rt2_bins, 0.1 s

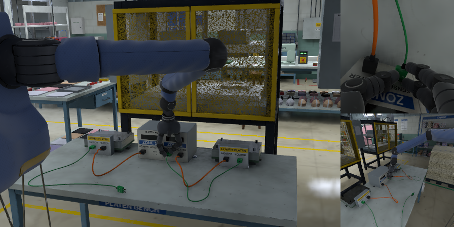R 832 -372 67, 24 6 -97, -28 96 0, 7, tips 0 -8 174, 15 25 184, -15 19 178. Base. Camera -834 -930 700, 92 30 -24, 31 -95 -3

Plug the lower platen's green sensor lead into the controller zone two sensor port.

0 127 129 127 127 134 122 232 128 127 128 128 129 128 128 129 128 128 128 128
